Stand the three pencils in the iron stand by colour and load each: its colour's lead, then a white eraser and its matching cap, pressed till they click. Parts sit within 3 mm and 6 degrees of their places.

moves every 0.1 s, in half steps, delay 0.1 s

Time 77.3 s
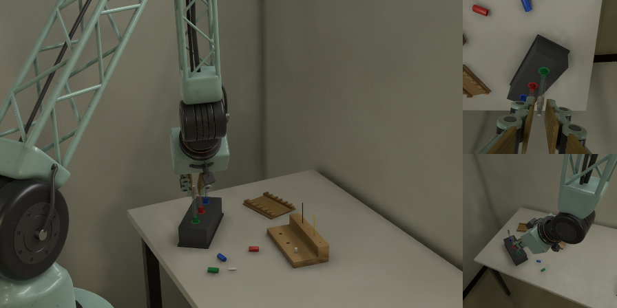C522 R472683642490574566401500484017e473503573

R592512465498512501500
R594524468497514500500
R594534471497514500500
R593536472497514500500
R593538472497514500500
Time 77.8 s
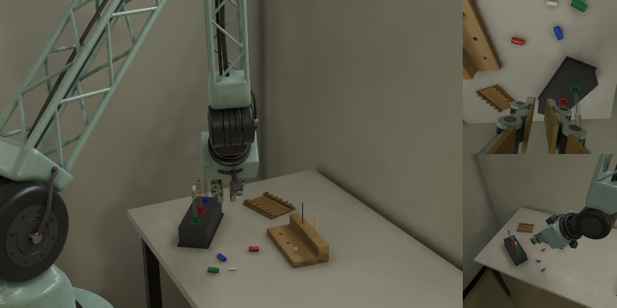C522 R493685633496575566400500494017e487505565

R590540475497514497500
R591542476497512497500
R588546476497512497500
R587546477499512498500
R579546478499512498500
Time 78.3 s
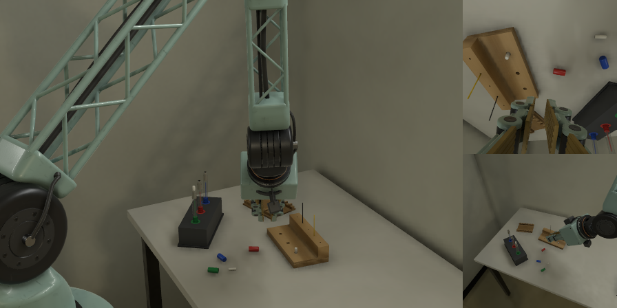C522 R517696627502576565400499504017e504515561

R565540483
R543534489497506497500
R522526494
R507522499
R500512500
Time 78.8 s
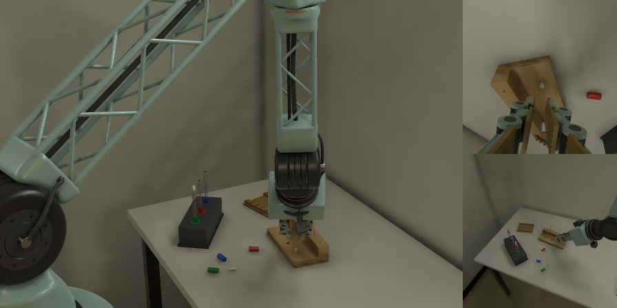C522 R531706623505576564400499509017e515524559

hold
hold
hold
R500512503
R500522503
